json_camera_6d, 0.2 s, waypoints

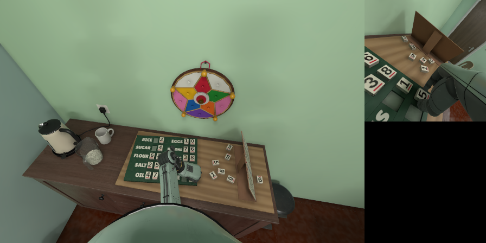R 55 318 941, 0 66 75, 100 5 -5, 13, tips 20 34 149, 20 78 150, 8 54 76, -13 52 67. Base. Head -16 49. Camera 968, 0 -66 -75
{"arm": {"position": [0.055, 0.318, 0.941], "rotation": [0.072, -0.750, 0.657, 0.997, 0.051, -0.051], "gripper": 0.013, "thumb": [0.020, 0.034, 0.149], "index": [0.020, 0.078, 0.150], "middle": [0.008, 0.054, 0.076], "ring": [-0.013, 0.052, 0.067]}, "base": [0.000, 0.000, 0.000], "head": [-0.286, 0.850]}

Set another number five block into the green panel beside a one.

{"arm": {"position": [0.055, 0.319, 0.943], "rotation": [0.057, -0.752, 0.657, 0.998, 0.044, -0.036], "gripper": 0.000, "thumb": [0.020, 0.037, 0.148], "index": [0.021, 0.074, 0.150], "middle": [0.008, 0.054, 0.076], "ring": [-0.013, 0.052, 0.067]}, "base": [0.000, 0.000, 0.001], "head": [-0.286, 0.850]}
